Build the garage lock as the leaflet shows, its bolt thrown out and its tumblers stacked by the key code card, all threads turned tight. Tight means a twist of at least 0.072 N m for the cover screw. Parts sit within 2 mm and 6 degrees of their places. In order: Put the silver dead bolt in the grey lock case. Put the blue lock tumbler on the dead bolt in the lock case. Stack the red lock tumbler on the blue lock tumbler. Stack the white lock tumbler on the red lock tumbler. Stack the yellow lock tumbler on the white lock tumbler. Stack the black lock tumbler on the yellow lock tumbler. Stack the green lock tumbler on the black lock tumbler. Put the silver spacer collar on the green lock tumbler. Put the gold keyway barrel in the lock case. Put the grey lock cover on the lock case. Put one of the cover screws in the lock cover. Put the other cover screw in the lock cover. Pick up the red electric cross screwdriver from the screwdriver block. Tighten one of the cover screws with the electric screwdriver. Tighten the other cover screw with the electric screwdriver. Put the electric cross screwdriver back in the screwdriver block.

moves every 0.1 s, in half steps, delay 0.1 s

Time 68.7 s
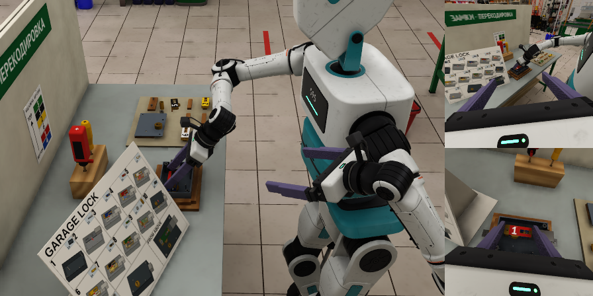C537 R458755549439579502503500600077e503705622 L535687475437541566567487573128e622720424

R500510500
R500510500
R500510500
R500510500
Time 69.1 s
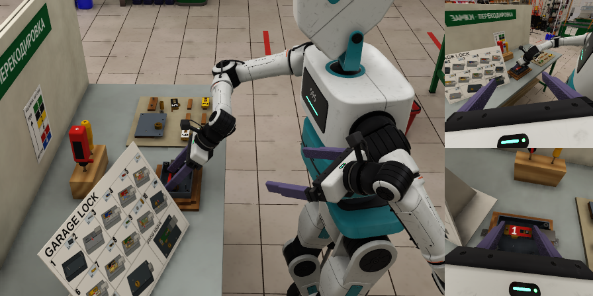C537 R458757549439579502503500600077e504706622 L535687475437541566567487573128e622720424

R500510500
R500510500
R500510500
R500510500
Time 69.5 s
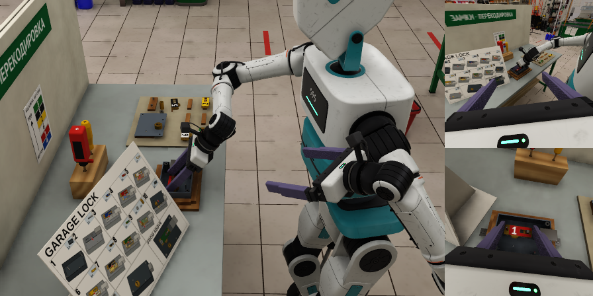C537 R458759549439579502503500600077e504707622 L535687475437541566567487573128e622720424

R500506500
hold
hold
R500500500500500500510
R500500500500500500506
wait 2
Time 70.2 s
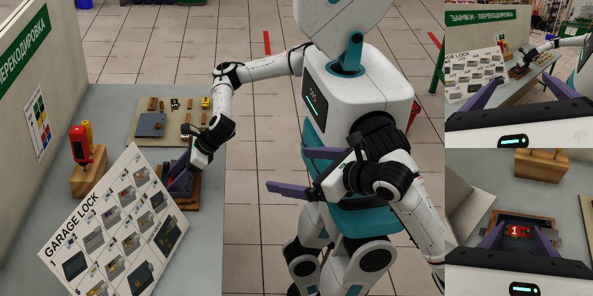C537 R458760549439579502503500600077e504707622 L535687475437541566567487573128e622720424

hold
hold
hold
hold
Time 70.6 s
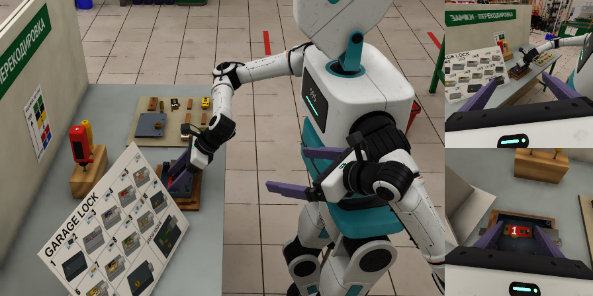C537 R458760549439579502503500600083e504707622 L535687475437541566567487573128e622720424

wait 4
R500492500
R500480500
R500464500
R500452504
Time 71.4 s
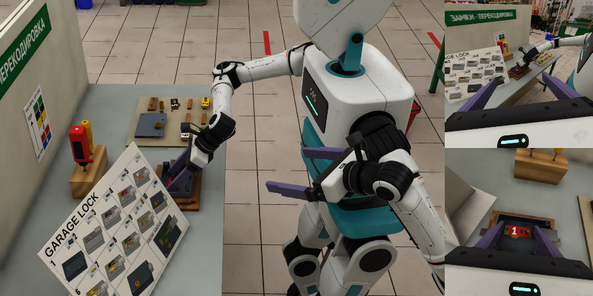C537 R458756549439579502503500600083e504706622 L535687475437541566567487573128e622720424

R501446516
R502450532500500500508
R505464554
R506482574
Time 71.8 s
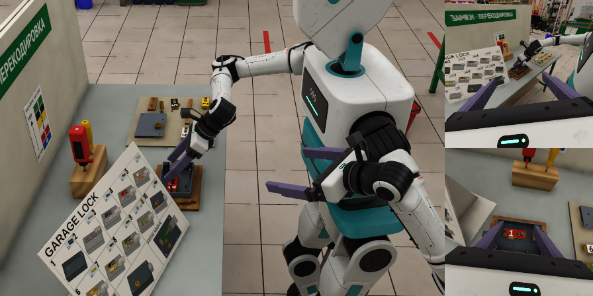C537 R458746554439579502503500600083e504701629 L535687475437541566567487573128e622720424

R508496586e534484582
R507506590e544484586
R507510592
R507510594
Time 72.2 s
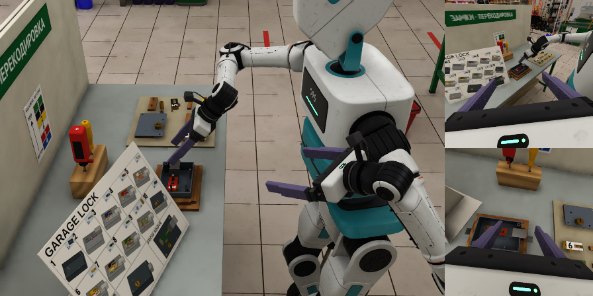C537 R460745573439579502503500600091e514698648 L535687475437541566567487573128e622720424

R507510594
R509510593502500500500
R509510593
R507510592
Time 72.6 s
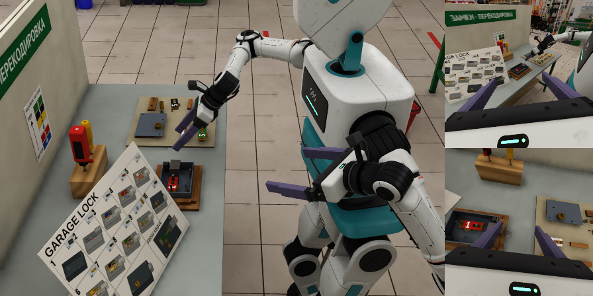C537 R462748594439579502503500600091e531694665 L535687475437541566567487573128e622720424

R507512590500500502500
R508514586
R506516574
R505520560
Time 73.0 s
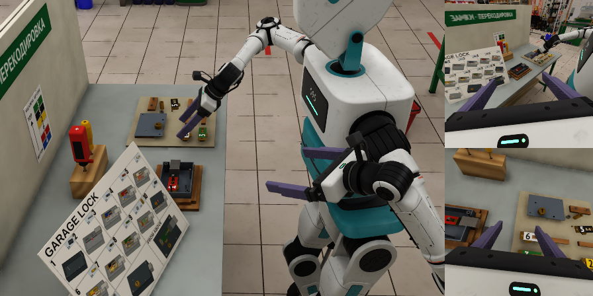C537 R464750613438578502503500600091e548687675 L535687475437541566567487573128e622720424

R504520540
R501512522
R499506510
hold
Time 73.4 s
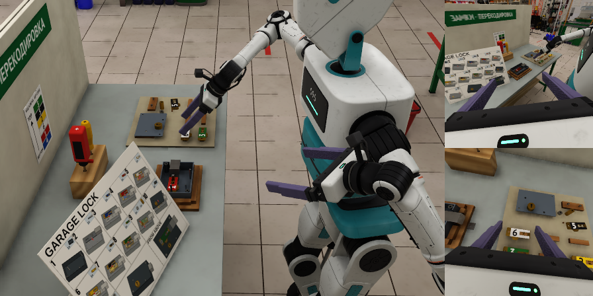C537 R465754621438578502503500600091e553685677 L535687475437541566567487573128e622720424

hold
hold
R500510498
R500520498
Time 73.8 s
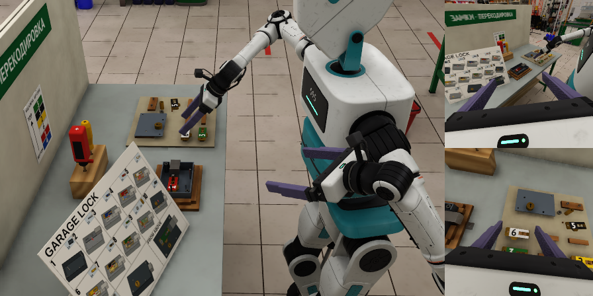C537 R465755621438578502503500600091e552685677 L535687475437541566567487573128e622720424

R500528500
R500530500
R500524500
R500514500
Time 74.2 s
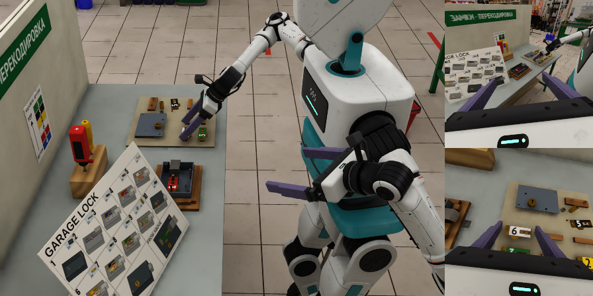C537 R465761621438578502503500600091e551687676 L535687475437541566567487573128e622720424

R500506500
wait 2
R500500500500500500460
R500500500500500500460
R500500500500500500460
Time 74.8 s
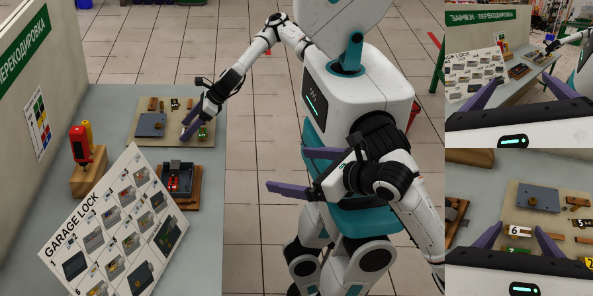C537 R465761621438578502503500600091e551687676 L535687475437541566567487573128e622720424

hold
R500500500500500500460
R500500500500500500490
R500500500500500500490
R500500500500500500490
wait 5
R500494500
R500484496
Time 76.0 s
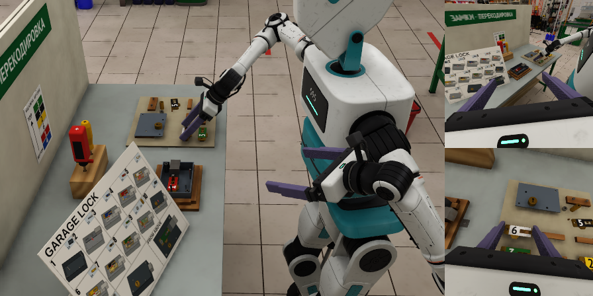C537 R465761621438578502503500600077e551687676 L535687475437541566567487573128e622720424

R499468488
R499456476
R496454456
R493460436e445514477
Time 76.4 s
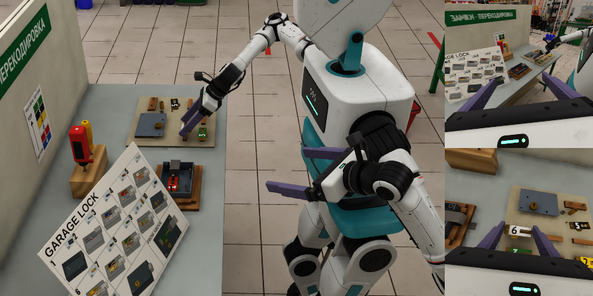C537 R464753615438578502503500600077e548687675 L535687475437541566567487573128e622720424

R492474419
R491488407
R491496401
R491498399
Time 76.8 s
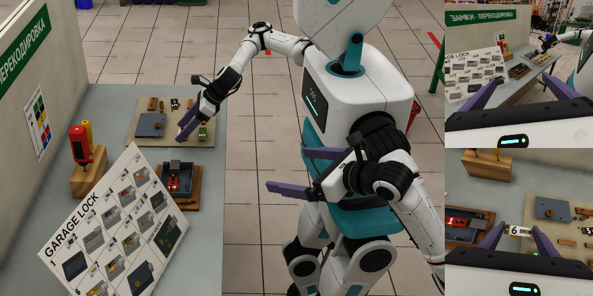C537 R462749596438578502503499600077e530694665 L535687475437541566567487573128e622720423

R491500399
R493500400
R493500400e434520411
R491500399e441512407
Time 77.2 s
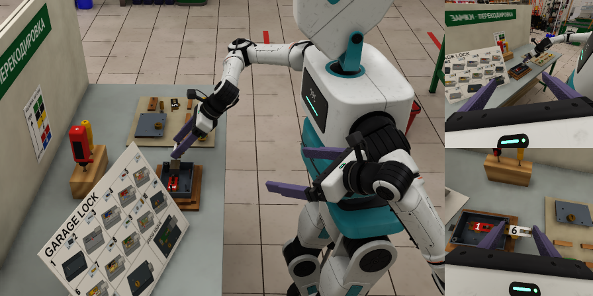C537 R460749571438578503503499600077e513700646 L535687475437541566567487573128e622720424

R491502403
R494504412
R496504426
R495506444
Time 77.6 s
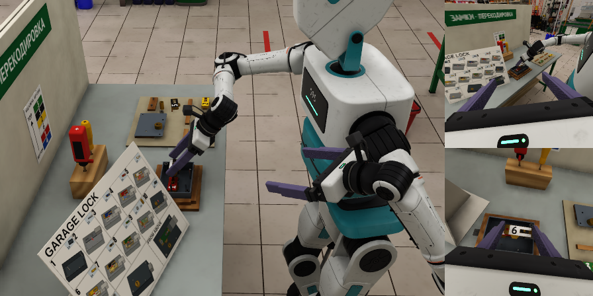C537 R459750554438579503503499600077e504703627 L535687475437541566567487573128e622720424

R496508464
R499506480
R501502490
hold
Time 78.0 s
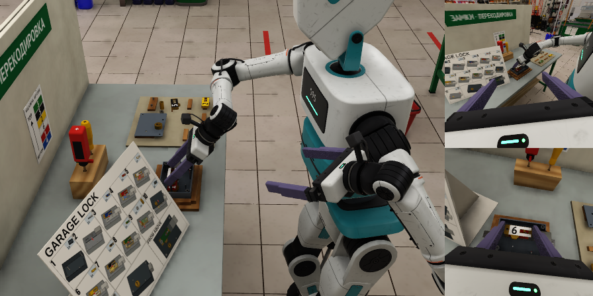C537 R458751548438578502503499600077e503704622 L535687475437541566567487573128e622720424

R500500500
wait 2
R500504502
R500508502
R500510502
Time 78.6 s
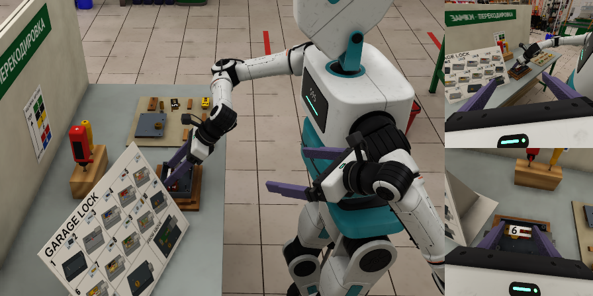C537 R458752549438578502503500600077e503705622 L535687475437541566567487573128e622720424

R500510502
R500510500
R500512500
R500512500
